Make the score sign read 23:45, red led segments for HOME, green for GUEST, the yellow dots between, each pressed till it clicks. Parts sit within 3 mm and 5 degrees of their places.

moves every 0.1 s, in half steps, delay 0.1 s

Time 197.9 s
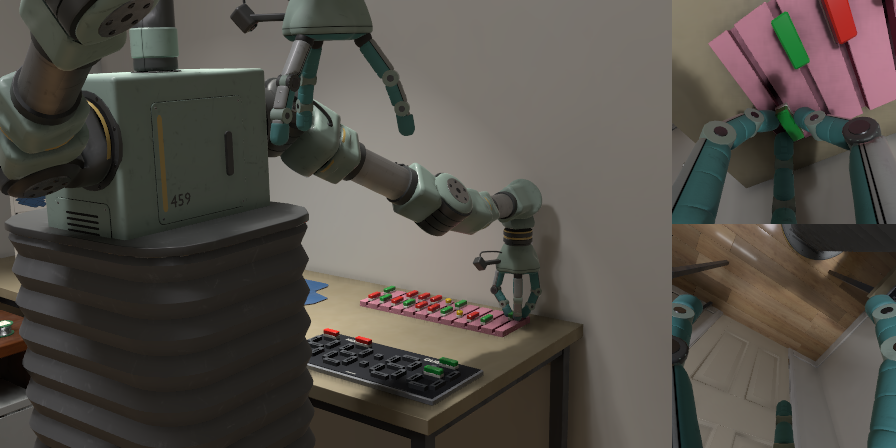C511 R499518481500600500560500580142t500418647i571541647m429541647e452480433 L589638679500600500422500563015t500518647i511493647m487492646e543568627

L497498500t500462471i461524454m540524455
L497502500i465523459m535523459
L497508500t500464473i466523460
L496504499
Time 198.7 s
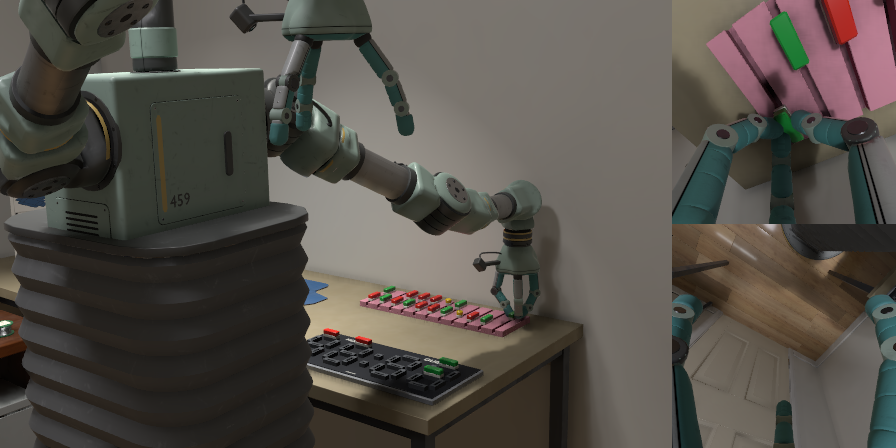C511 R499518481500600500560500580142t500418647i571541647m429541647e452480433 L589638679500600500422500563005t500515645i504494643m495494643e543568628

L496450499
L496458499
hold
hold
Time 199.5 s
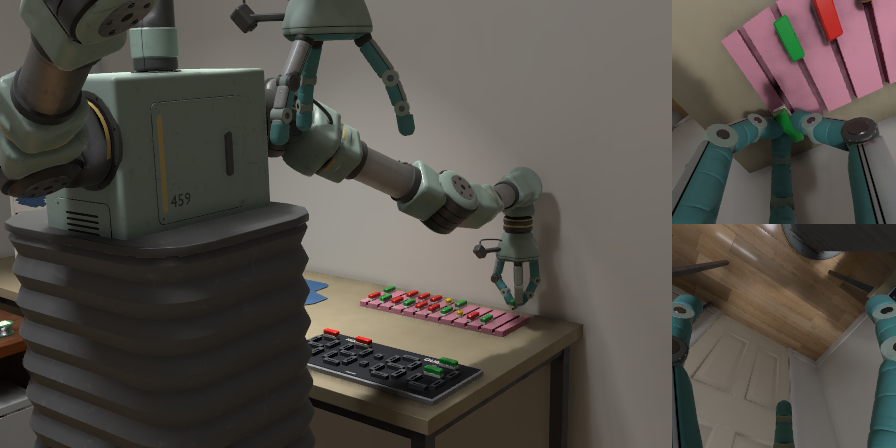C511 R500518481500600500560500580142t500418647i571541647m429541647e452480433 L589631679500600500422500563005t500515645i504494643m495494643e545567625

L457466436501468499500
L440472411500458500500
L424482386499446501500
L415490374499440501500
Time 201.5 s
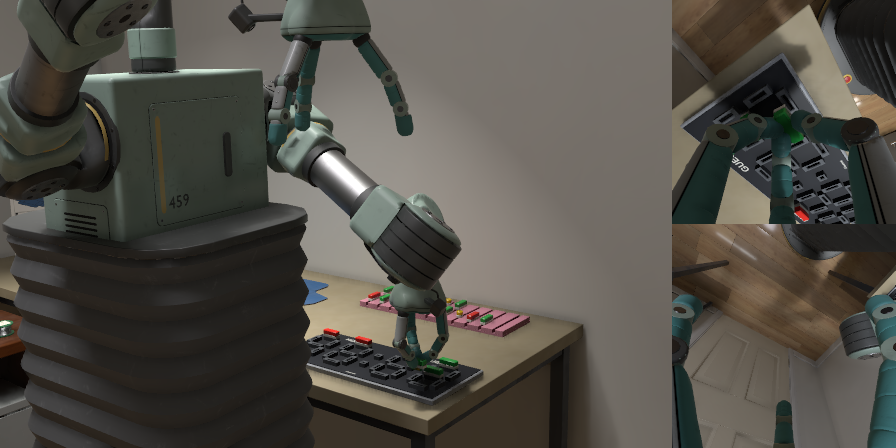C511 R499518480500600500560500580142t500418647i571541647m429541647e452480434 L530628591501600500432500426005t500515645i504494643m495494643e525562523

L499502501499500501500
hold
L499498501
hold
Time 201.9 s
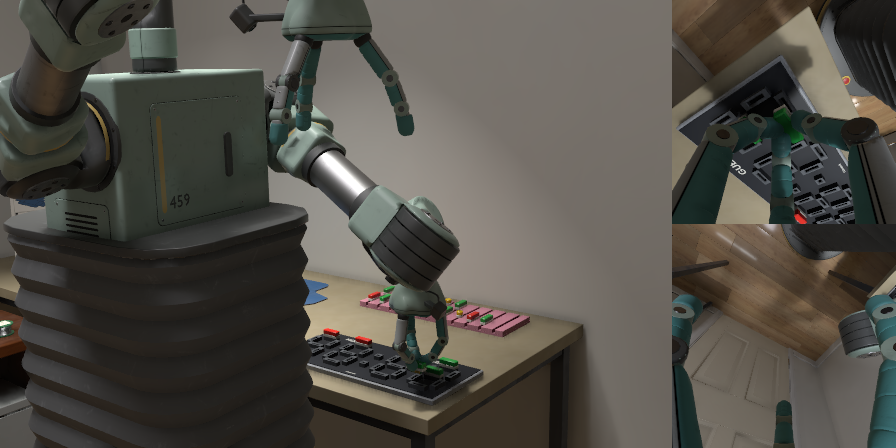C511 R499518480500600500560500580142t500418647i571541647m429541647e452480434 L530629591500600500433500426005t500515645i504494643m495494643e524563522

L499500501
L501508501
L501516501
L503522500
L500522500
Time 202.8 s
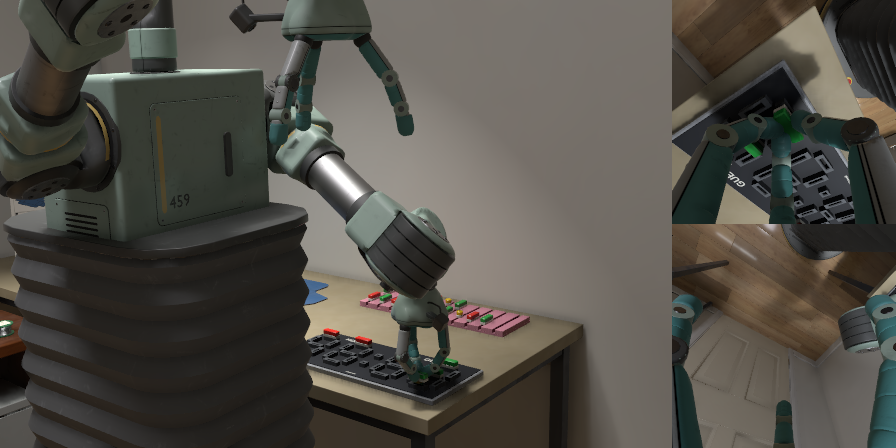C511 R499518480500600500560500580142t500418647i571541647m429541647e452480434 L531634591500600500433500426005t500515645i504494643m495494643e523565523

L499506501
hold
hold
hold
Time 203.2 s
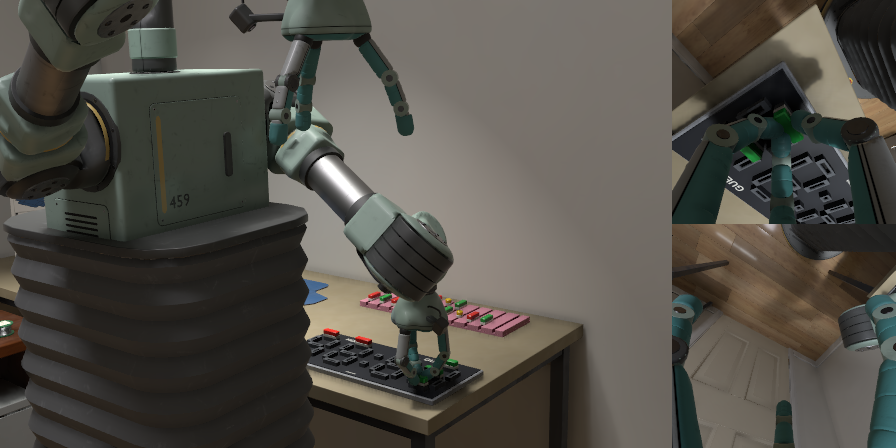C511 R499518480500600500560500580142t500418647i571541647m429541647e452480434 L531636591500600500433500426005t500515645i504494643m494494643e522566523

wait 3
L500500503
hold
hold
L499510501
L499520501
L499530501
L499536501500500500500m535523460
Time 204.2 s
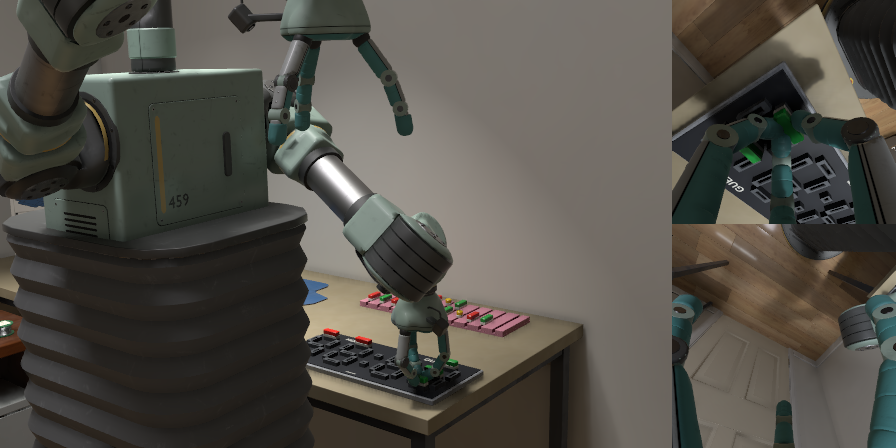C511 R499518480500600500560500580142t500418647i571541647m429541647e452480434 L531636591500600500433500426004t500515645i504493643m494494643e522566523

L500536503
L500532503i467524461
L500518503
L501504504
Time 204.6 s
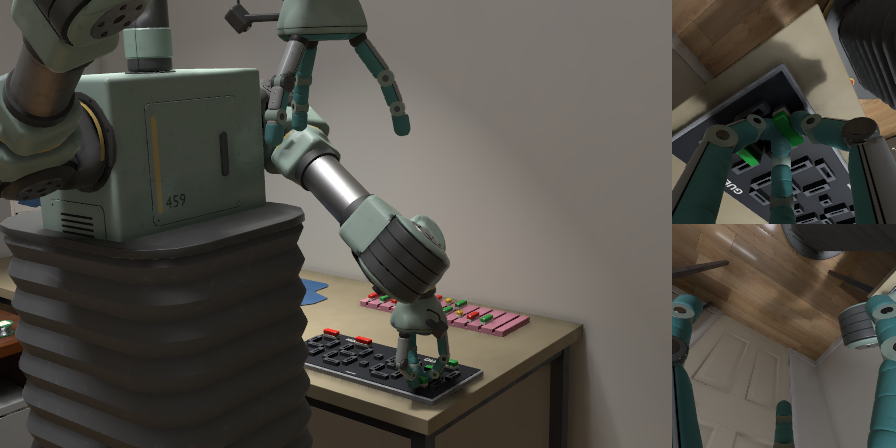C511 R498518480500600500560500580142t500418647i571541647m429541647e452480434 L531637590501600500433500426004t500514644i503493642m495493643e522567523

L501496504
L501492504
hold
hold
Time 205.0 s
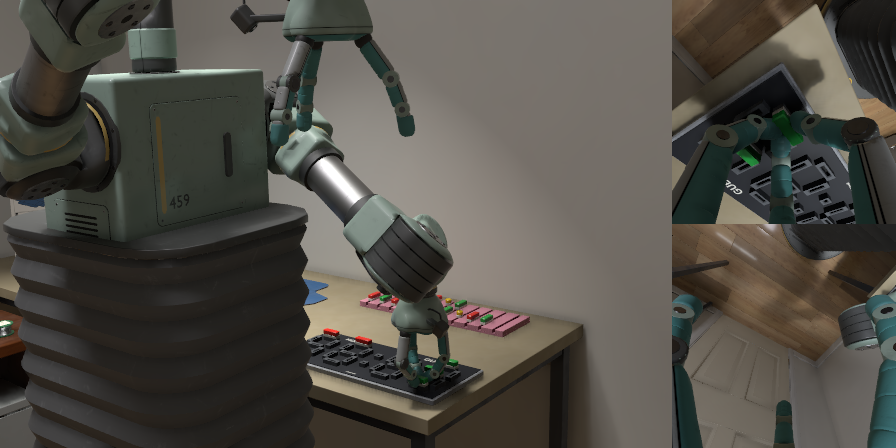C511 R500518480500600500560500580142t500418647i571541647m429541647e452480434 L531636591499600500433499426005t500514644i504493643m494493643e522567523

Lm535524459
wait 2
Lt500473483i473520472m529520471
L499496504t500490495i489508492m512508492
Lt500501500i501500500m499500500
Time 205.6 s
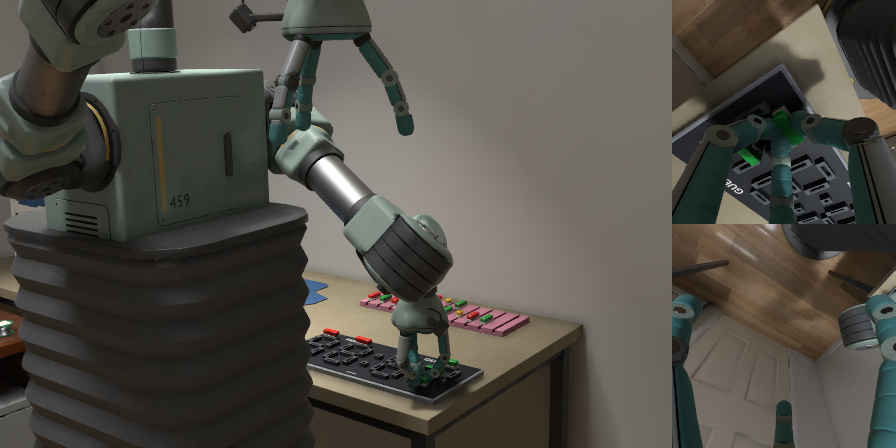C511 R499518480500600500560500580142t500418647i571541647m429541647e452480434 L531636591500600500433500426005t500514644i504493643m494493644e522567523

L497492503t500501499i501499500m498499500
L499470501t500502499i502498500m498498500
L499444501500498500500t500502500i503498500m497498500e513472493
L503430511500492500500t500507501i510497501m492497501
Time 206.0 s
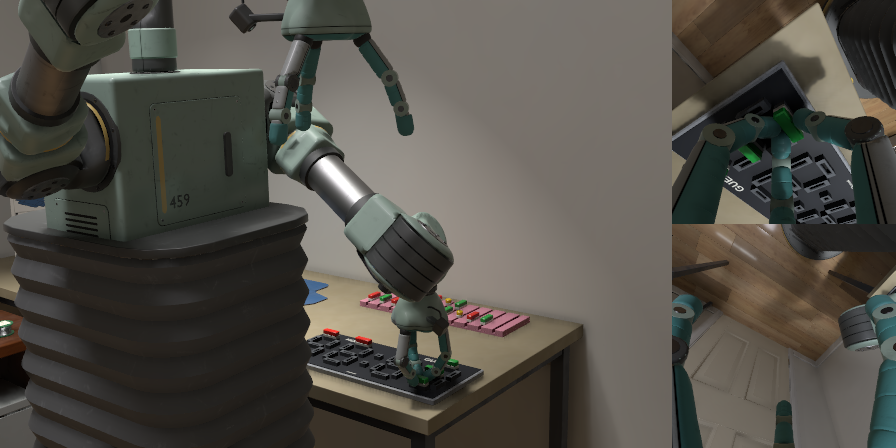C511 R499518480500600500560500580142t500418647i571541647m429541647e452480434 L531635591500600500433500426011t500518645i506491644m492492644e522566523

L510434524500482500500i511497502m490497502
L522454551500464500500t500503502i510498503
L535472572500448500500t500500501i506499502m495499501
L542488588500436500500i504500501m497499501
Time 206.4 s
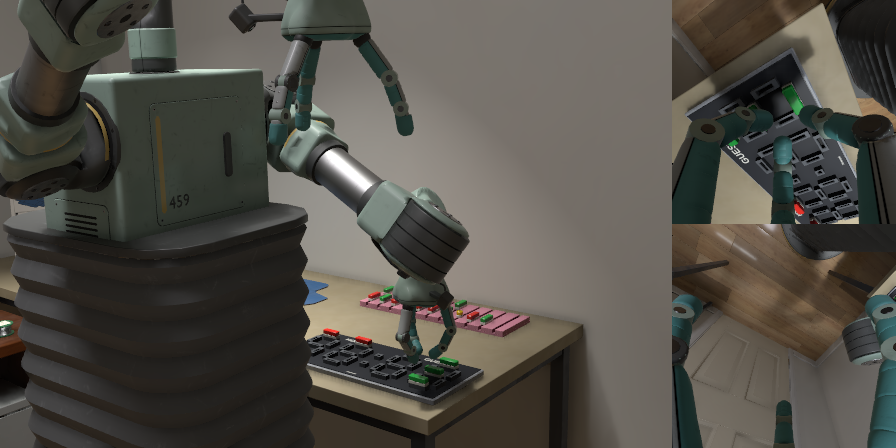C511 R499518480500600500560500580142t500418647i571541647m429541647e452480434 L533625594500600500439500421027t500524646i516488645m483489646e529560525

L543494592500434500500
L535498578500444500500
L525498557500458500500m499500500
L513498530500476500500
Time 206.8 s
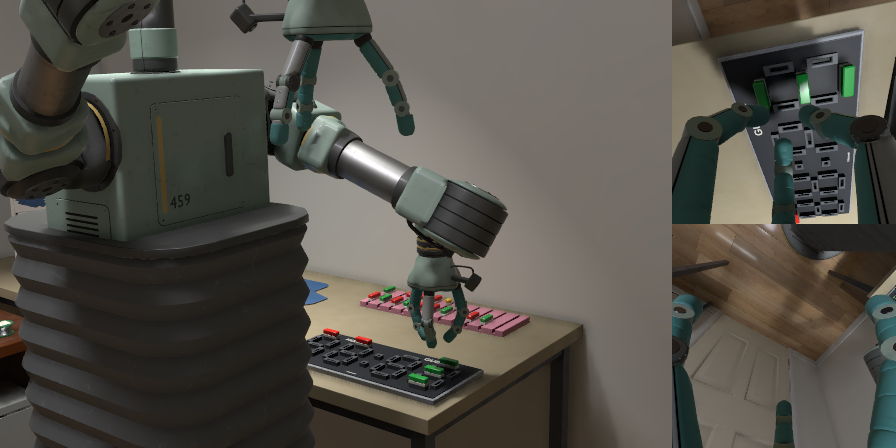C511 R500518480500600500560500580142t500418647i571541647m429541647e452480434 L540624608500600500471500404030t500523646i520488646m480488647e544556539

hold
hold
hold
hold
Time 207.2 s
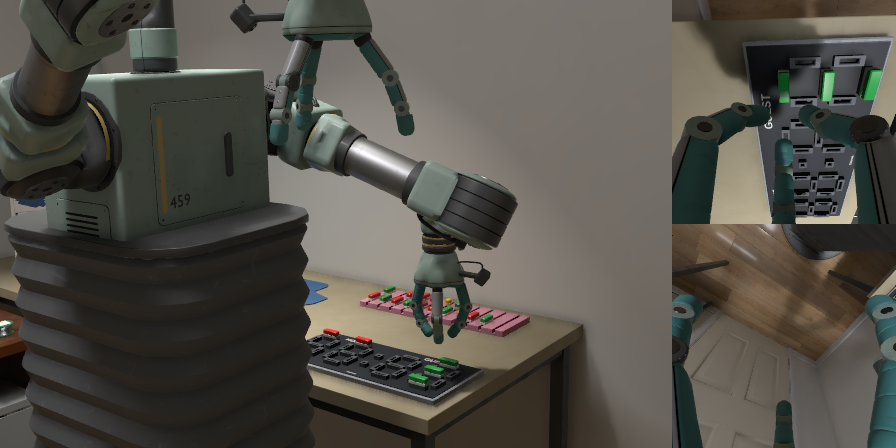C511 R499518480500600500560500580142t500418647i571541647m429541647e452480434 L542624612500600500481500402030t500523646i520488646m480488646e547555544

hold
B496500500
B485501502
B469502504
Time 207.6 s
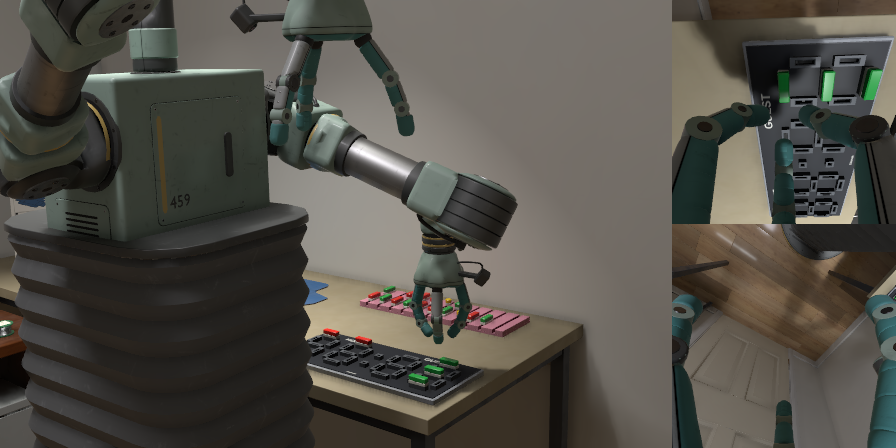C511 R499518480500600500560500580142t500418647i571541647m429541647e452480434 L541624612500600500481500402030t500523646i520488646m480488646e547555544

B454503507
B444503508
B439503509
B440503508
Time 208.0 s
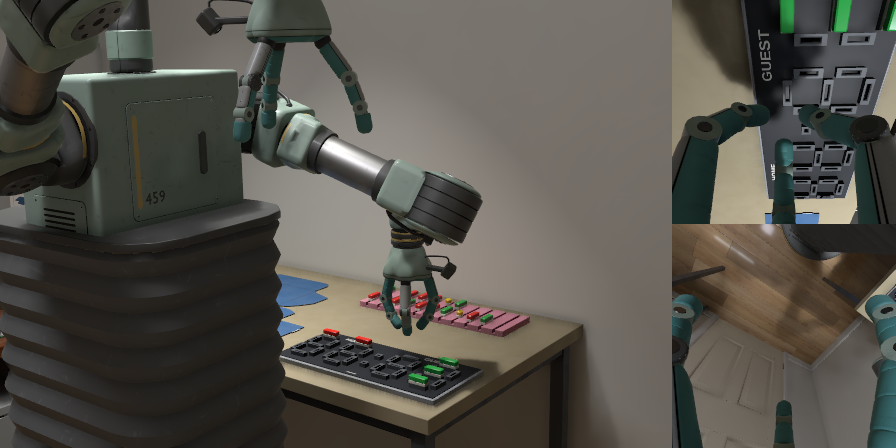C511 R486518494500600500558500581142t500418647i571541647m429541647e441480444 L526624626500600500483500401030t500523646i520488646m480488646e535555556

B447503507
B460502506
B477501504
hold
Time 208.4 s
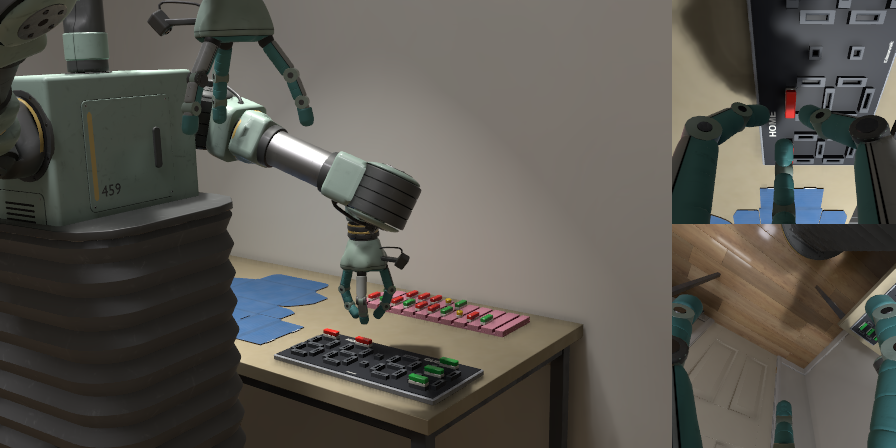C511 R471517509500600500557500582142t500418647i571541647m429541647e427480458 L508623641500600500485500401030t500523646i520488646m480488646e518555571

hold
hold
hold
hold
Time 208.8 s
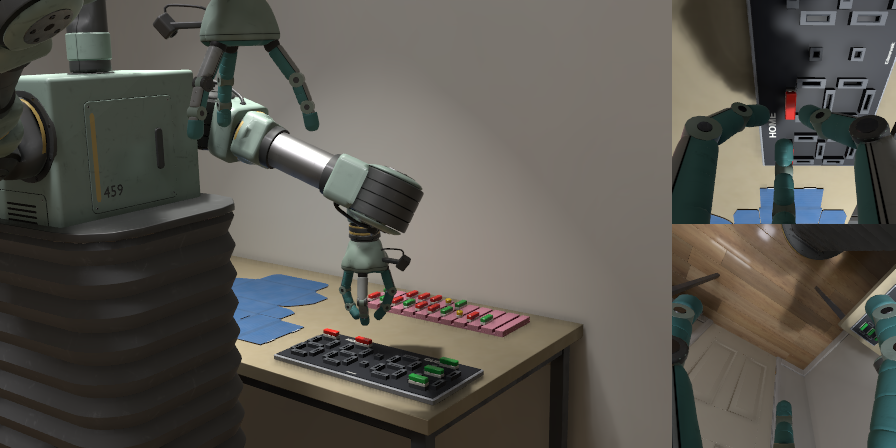C511 R473519507499600500557500582142t500418647i571541647m429541647e426481459 L510624640500600500485500401030t500523646i520488646m480488646e516555572

hold
L493496504
hold
hold
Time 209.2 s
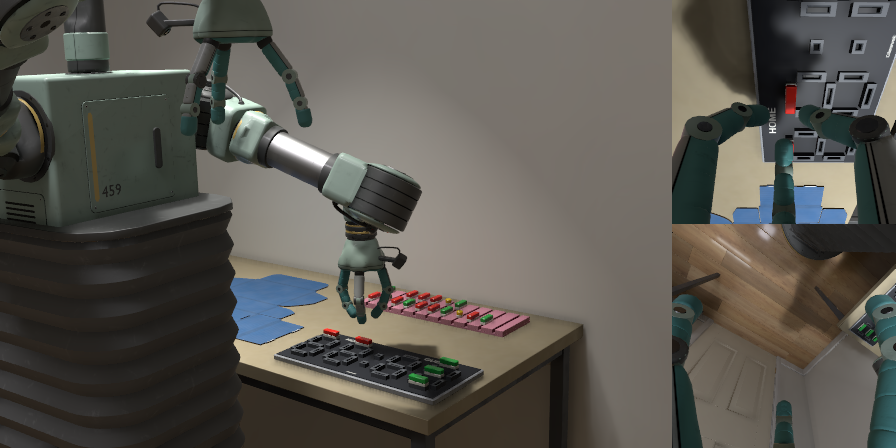C511 R471518509500600500557500582142t500418647i571541647m429541647e426480459 L508624642500600500485500401030t500523646i520488646m480488646e517555573

hold
hold
hold
hold
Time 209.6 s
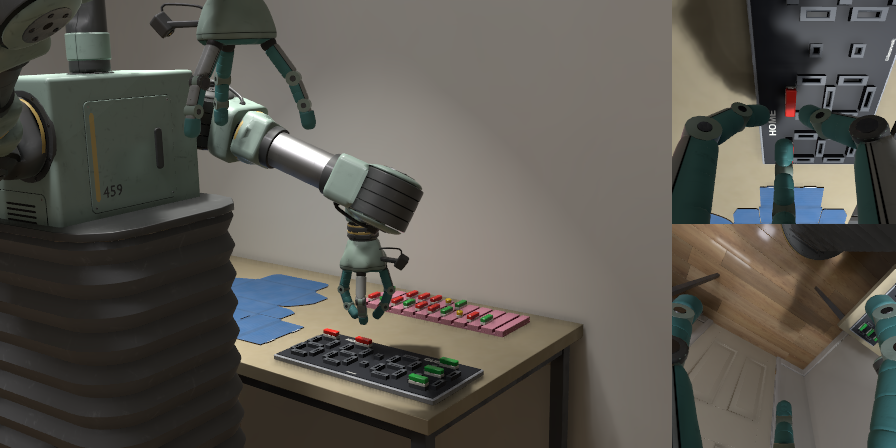C511 R472518508500600500557500582142t500418647i571541647m429541647e426480459 L509624641500600500485500401030t500523646i520488646m480488646e516555573

L513498510500492500500
R497498500 L534500520500484500500
L572502539500466500500
L603504556500452500500
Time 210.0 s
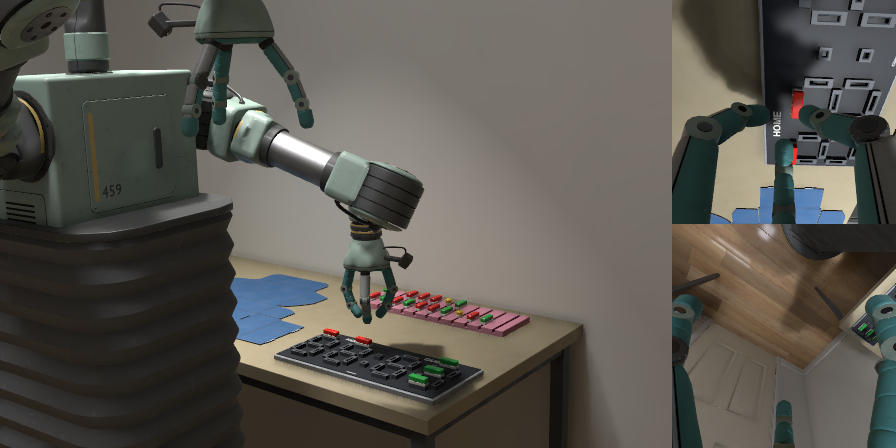C511 R471518508500600500557500582142t500418647i571541647m429541647e426480459 L512624643500600500490500401030t500523646i520488646m480488646e517554574

L628508570500438500500
L639510579500434500500
L644512580501430499500e539474596
L645512582501430499500e532482603
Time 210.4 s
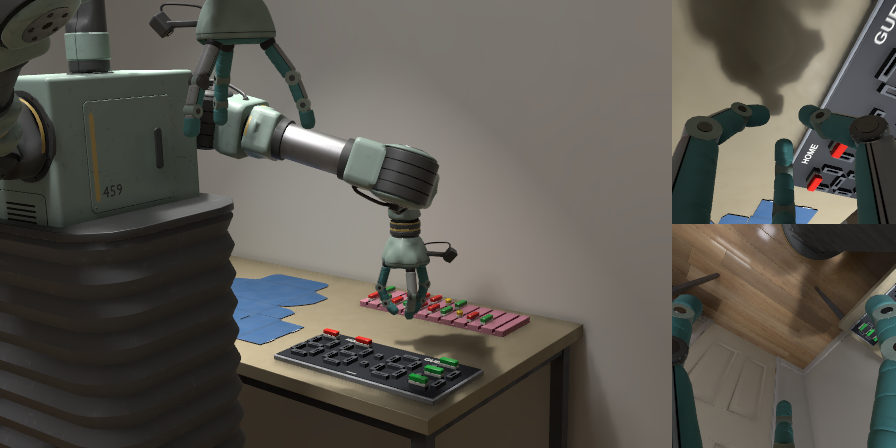C511 R472518508500600500557500582142t500418647i571541647m429541647e426480459 L532626654499600500523500403030t500523646i520488646m480488646e524549585

L645514579501430499500e526490615
L644514577501430499500e520498629
L637514573500434497500
L621514566501440496500
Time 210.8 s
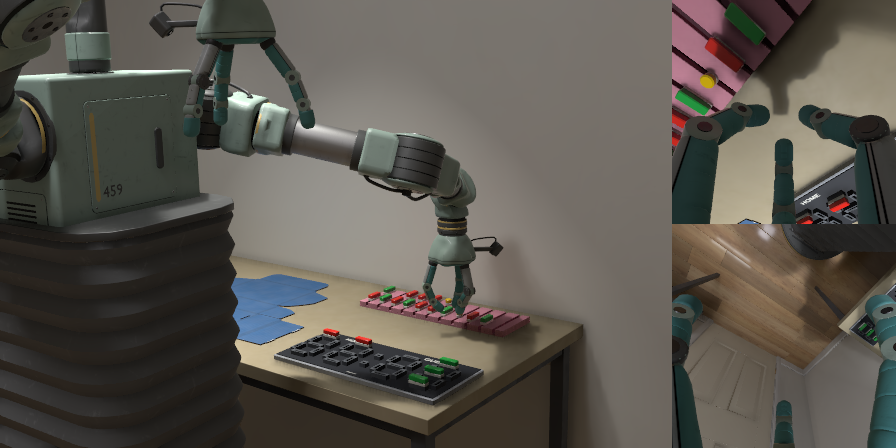C511 R472518508500600500557500582142t500418647i571541647m429541647e426480459 L556629667499600500559500419030t500523646i520488646m480488646e529546604

L587510549500456497500
L555506530501472499500
hold
hold
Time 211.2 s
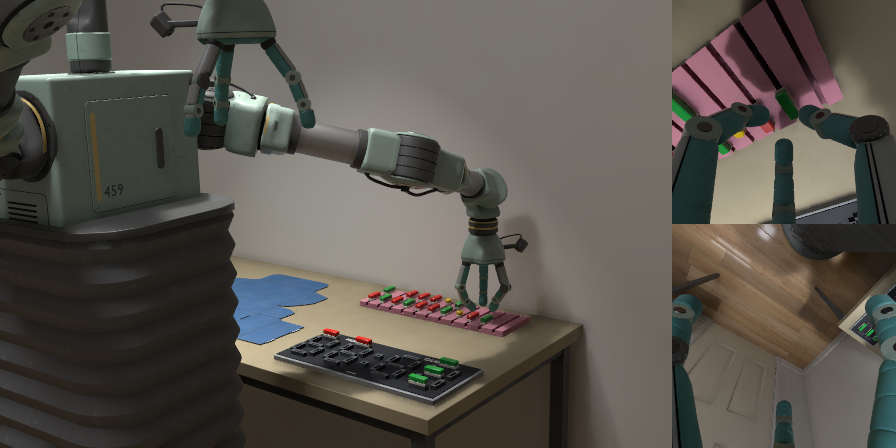C511 R472518508500600500557500582142t500418647i571541647m429541647e425480459 L571631675499600500577501436030t500523646i520488646m480488646e529547623

L499496499500498497500
hold
hold
hold
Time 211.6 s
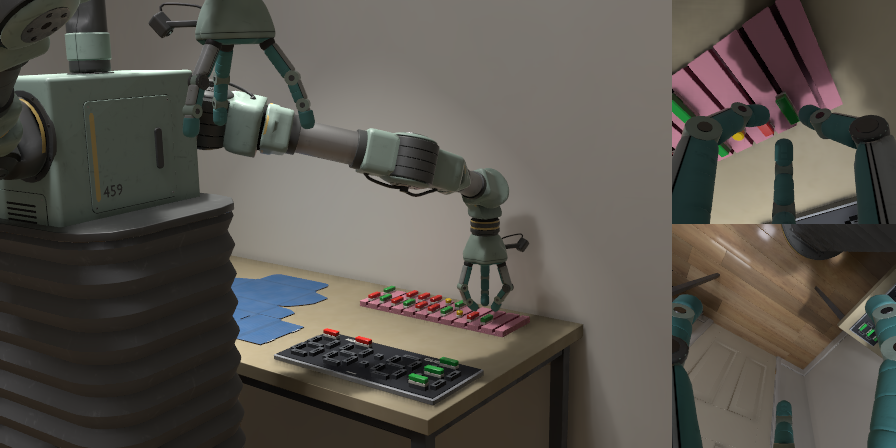C511 R472518508500600500557500582142t500418647i571541647m429541647e425480459 L572631675500600500578500437030t500523646i520488646m480488646e529548624

hold
hold
L494496497
hold
hold
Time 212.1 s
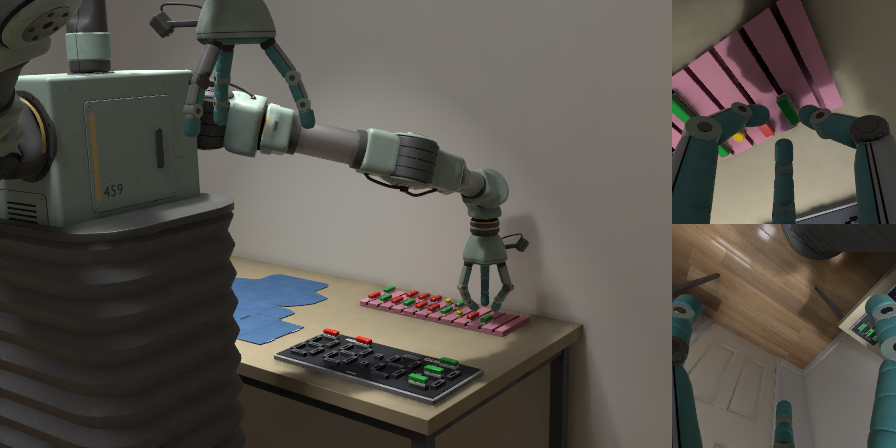C511 R472518508500600500557500582142t500418647i571541647m429541647e426480459 L572631675500600500578500437030t500523646i520488646m480488646e529548624

hold
hold
L497514500
L499528501
L499536501
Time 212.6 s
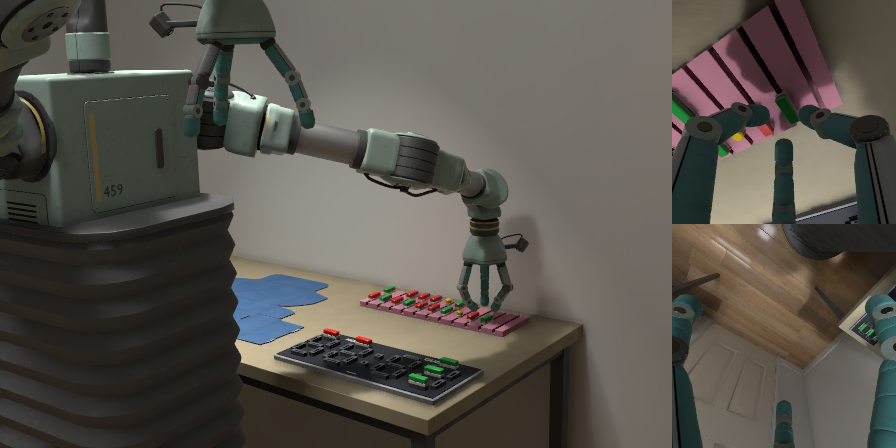C511 R472518508500600500557500582142t500418647i571541647m429541647e425480459 L571631675500600500577500437030t500523646i520488646m480488646e529548624

L499530501
L497516500
hold
hold
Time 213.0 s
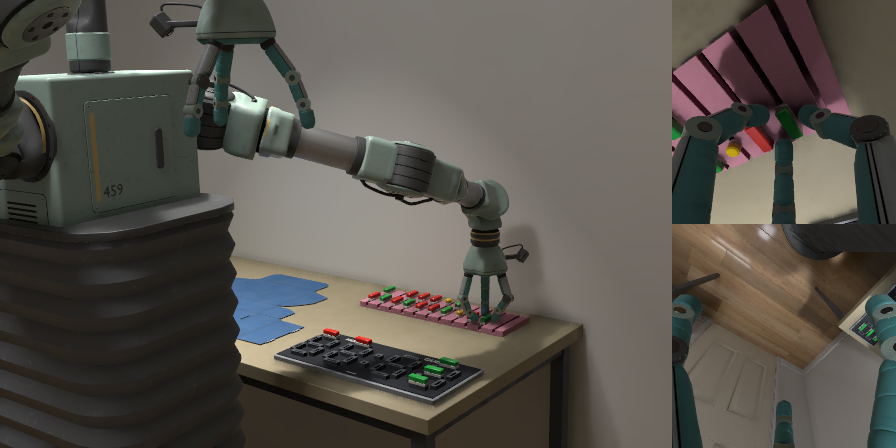C511 R472518508500600500557500582142t500418647i571541647m429541647e426480459 L572637675500600500578500437030t500523646i520488646m480488646e527552627

hold
hold
Lt500496500i497502500m503502500
Lt500495500i496502500m504502500
Li496502500m504502500
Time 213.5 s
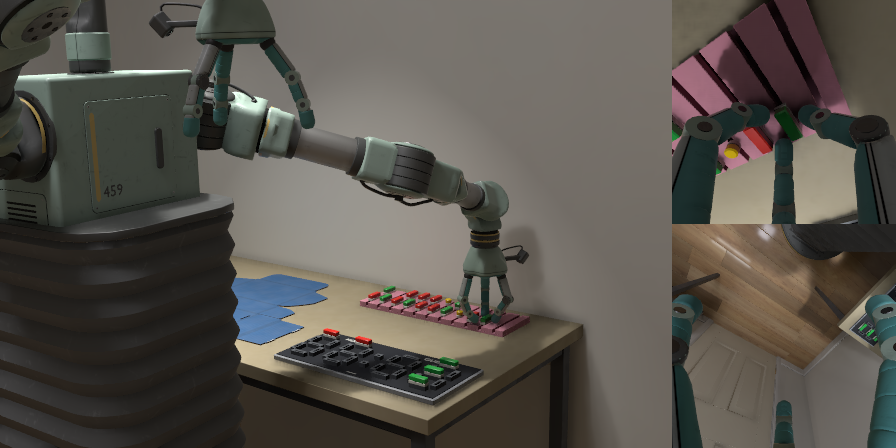C511 R472518508500600500557500582142t500418647i571541647m429541647e425480459 L572637675500600500578500437029t500523646i520489646m480488646e527552627

Lt500495500i496502500m504502500
L496496499t500495500i496502500m504503500
Lt500495500i496502500m504503500
Lt500501500i500501500m505503500
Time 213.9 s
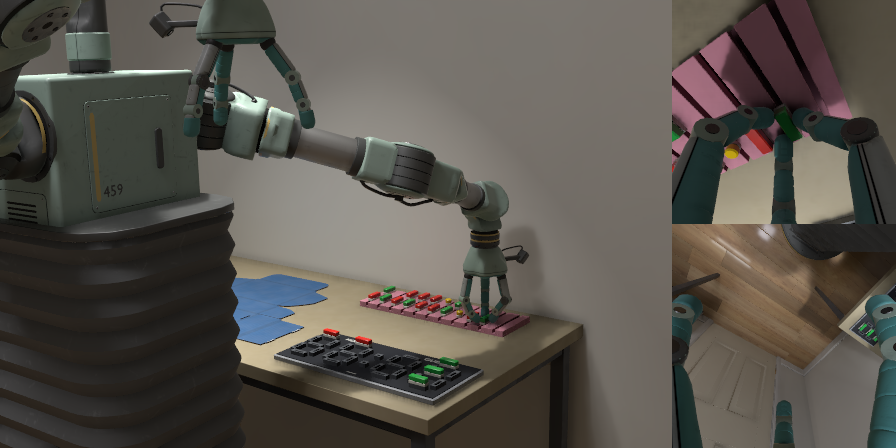C511 R472518508500600500557500582142t500418647i571541647m429541647e425480459 L572637675500600500578500437019t500517647i515491647m485491647e527552627

Lt500498499i498502499m502501499
Lt500483491i480512487m519512487
Lt500468480i465521470m533520470
L497498500t500461470i460524457m539525457
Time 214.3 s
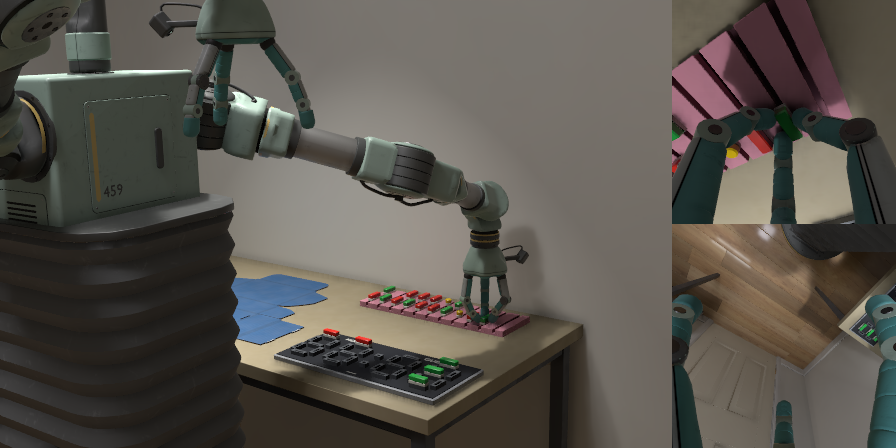C511 R472518508500600500557500582142t500418647i571541647m429541647e425480459 L572637675500600500577500437013t500516647i511492646m489492646e527552627

L497502500i467523461m534523460
L497506500t500463471m534524461
Li468524462m534524461
L496500499t500464472
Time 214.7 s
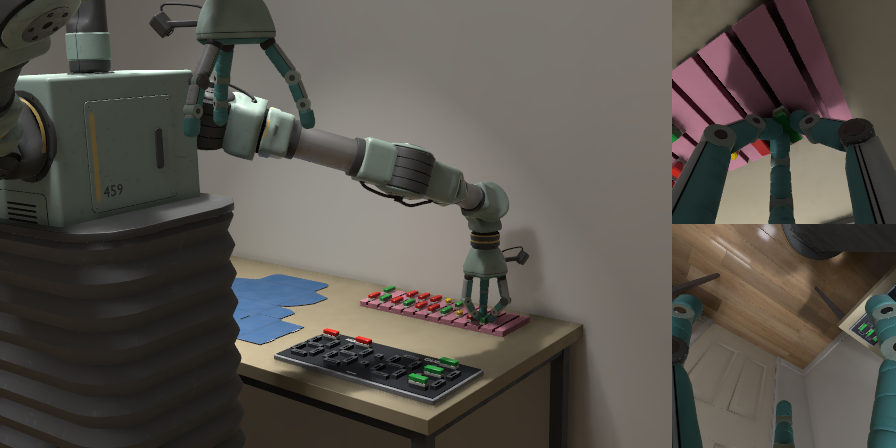C511 R472518508500600500557500582142t500418647i571541647m429541647e425480459 L572638675500600500577500437005t500514645i504492642m494492643e527553627

L496488499
L496476499
L497460500
L496450499
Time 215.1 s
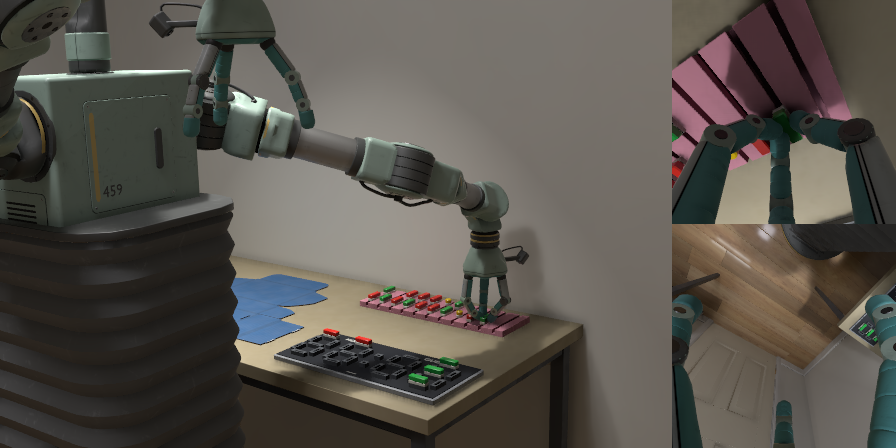C511 R472518508500600500557500582142t500418647i571541647m429541647e426480459 L572637675500600500577500437005t500514645i504492642m494492643e527552627

L496458499
hold
hold
hold
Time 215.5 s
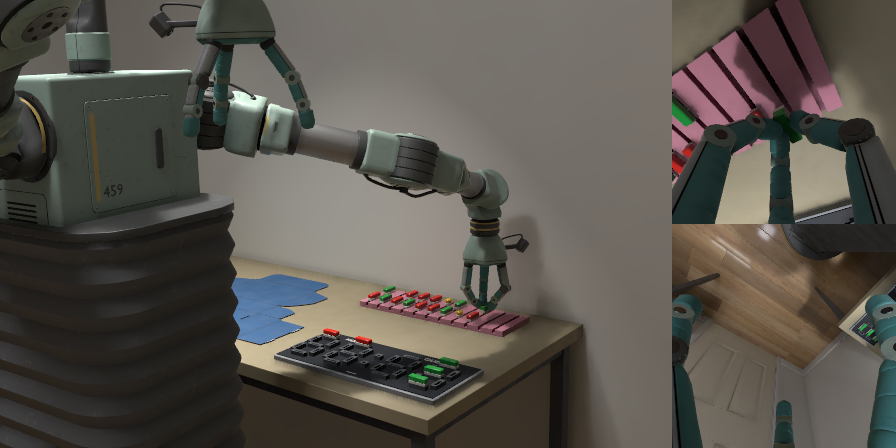C511 R471518508500600500557500582142t500418647i571541647m429541647e425480459 L572631675500600500578500437005t500514645i504492642m494492643e529548624

L497496500
hold
L492488491
L485476476
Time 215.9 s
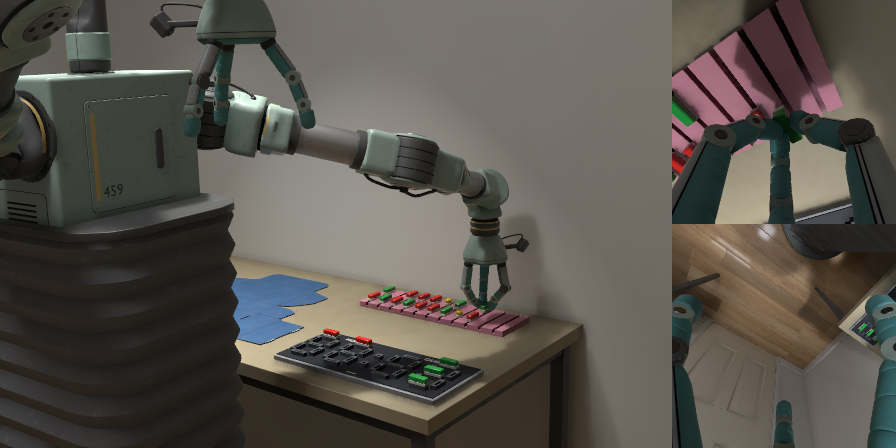C511 R472518508500600500557500582142t500418647i571541647m429541647e426480459 L572631675500600500578500437005t500514645i504492642m494492643e529548624

L471470447
L452470415
L439478386500502500500
L429486368
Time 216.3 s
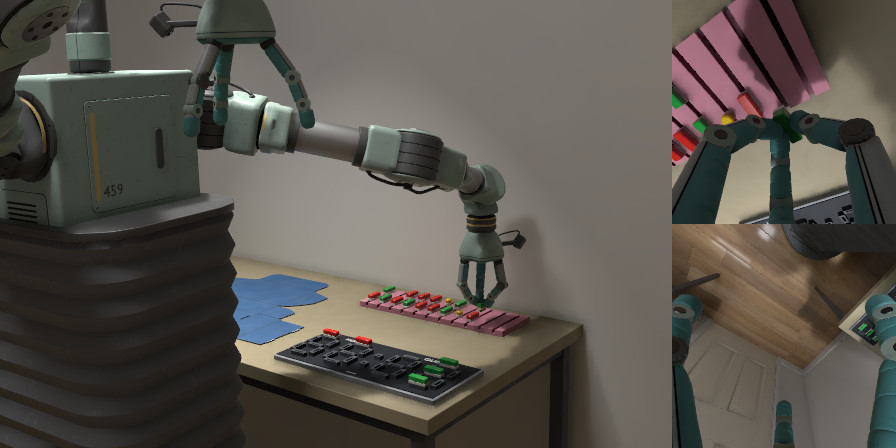C511 R472518508500600500557500582142t500418647i571541647m429541647e425480459 L568628669501600500577500437005t500514645i504492642m494492643e530545614

L423492362
L420496359
L419498361
L420498359
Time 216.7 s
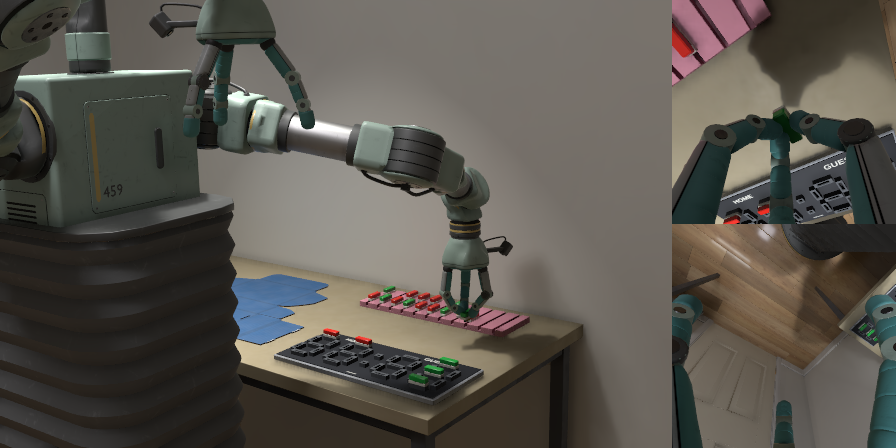C511 R472518508500600500557500582142t500418647i571541647m429541647e426480459 L557626647501600500577499436005t500514645i504492642m494492643e527541589

L422496361
L423496359
L430500372
L438506392
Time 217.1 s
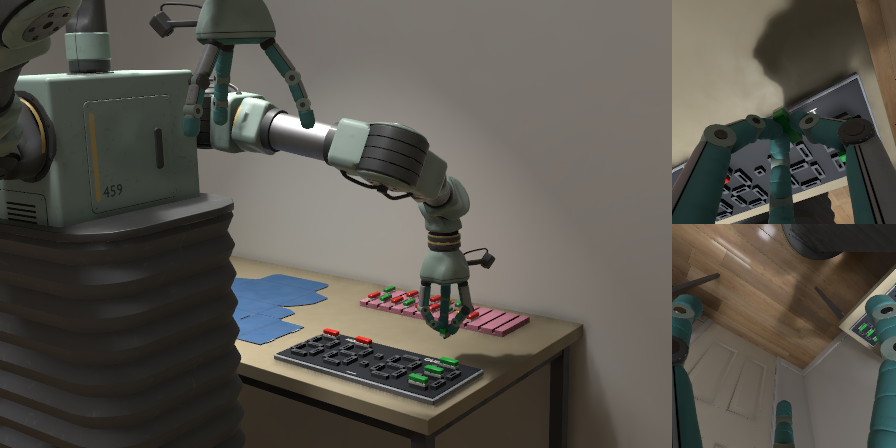C511 R472518508500600500557500582142t500418647i571541647m429541647e426480460 L544626624501600500577499436005t500514645i504492642m494492643e518538566

L455510423
L473514456
L487512482499502501500
hold
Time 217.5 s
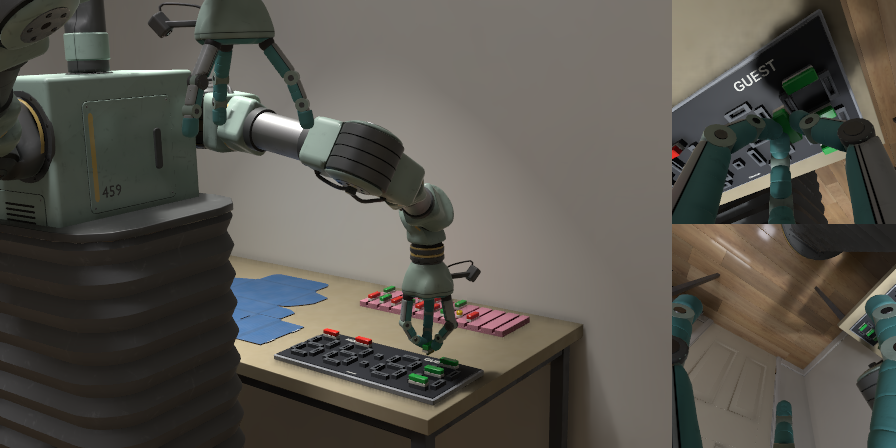C511 R471518508500600500557500582142t500418647i571541647m429541647e426480459 L536628609501600500577500436005t500514645i504492642m494492643e508536553

hold
L499498501500500500500
hold
hold
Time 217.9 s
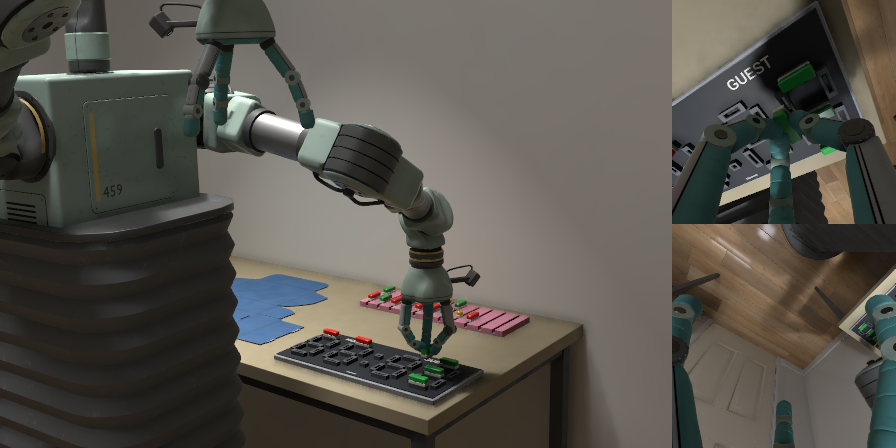C511 R472518508500600500557500582142t500418647i571541647m429541647e426480459 L536629608500600500576500436005t500514645i504492642m494492643e508537553

L500506503
L500516503500502500500
L501522504
L500522503
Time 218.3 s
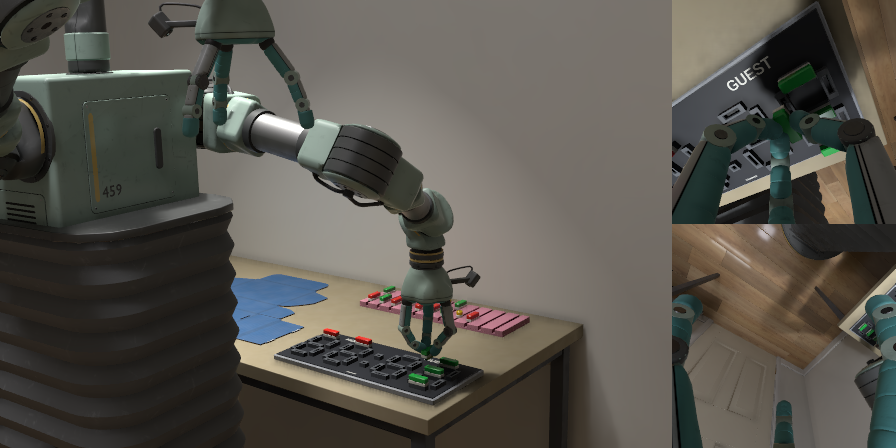C511 R471518508500600500557500582142t500418647i571541647m429541647e426480459 L536630608500600500576500436005t500514645i504492642m494492643e508538553

L499518501
L497516500
L497512500
L499510501
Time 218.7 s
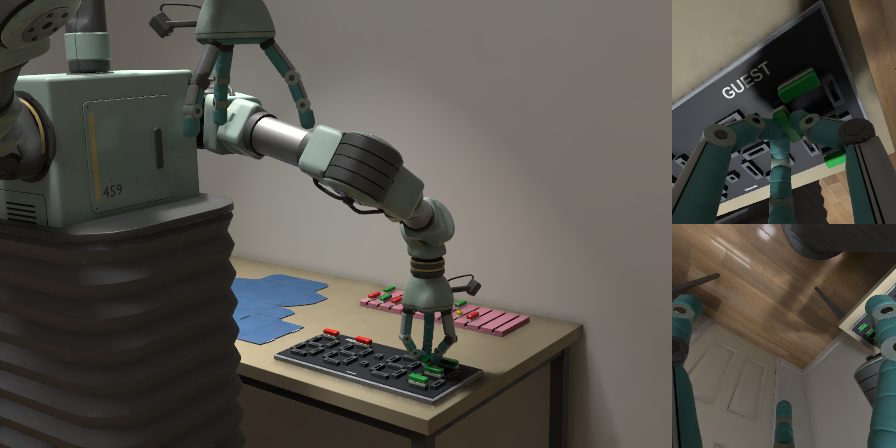C511 R471518508500600500557500582142t500418647i571541647m429541647e426480459 L536634609500600500576500435005t500514645i504492642m494492643e508541554

hold
hold
hold
hold
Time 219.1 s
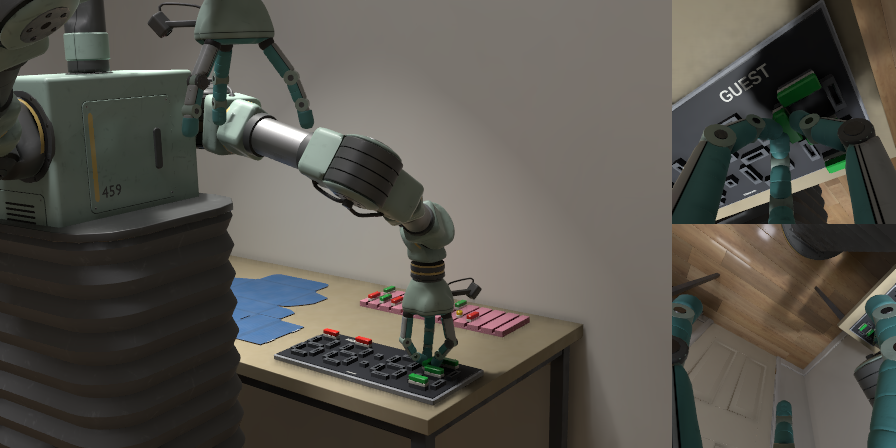C511 R471518508500600500557500582142t500418647i571541647m429541647e426480459 L536635609500600500576500435005t500514645i504492642m495492643e508542555

hold
L497510500
L497520500
L497530500
L497536500
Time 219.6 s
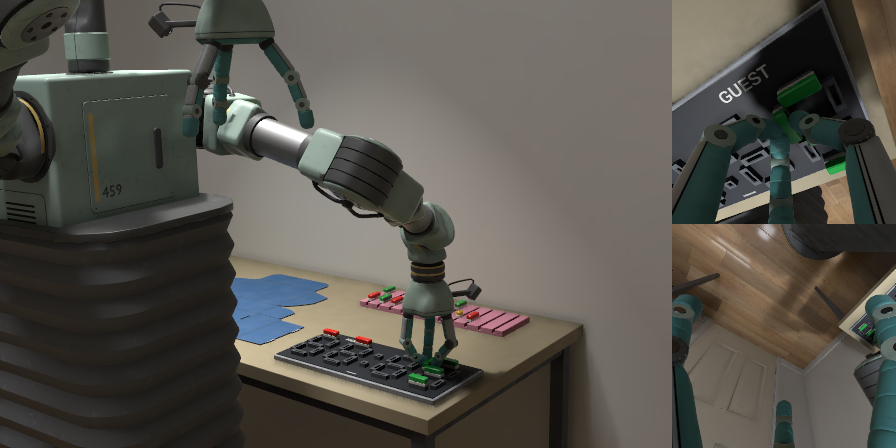C511 R471518508500600500557500582142t500418647i571541647m429541647e426480459 L536636609500600500576500435005t500513645i504492642m495492643e508542555

L496536501
L496532501
L496518501i468525463
L496506501
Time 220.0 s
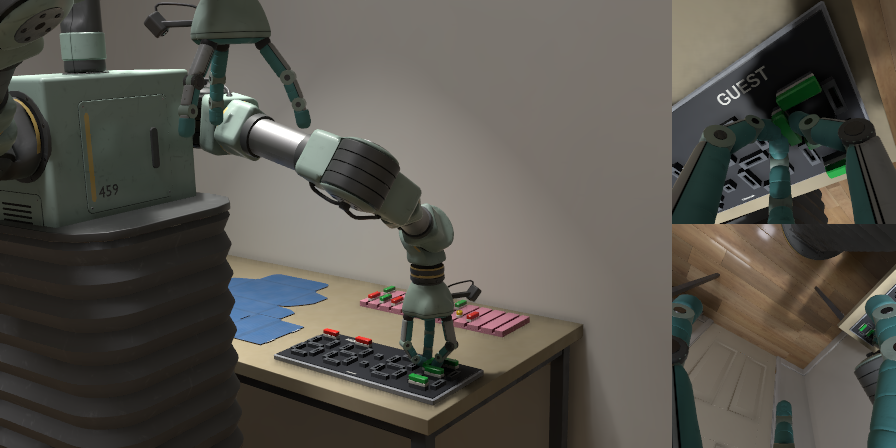C511 R470518507500600500557500582142t500418647i571541647m429541647e426480459 L537636609501600500576499435005t500513644i504491642m495492643e508543555

L496498501
L496494501
hold
hold
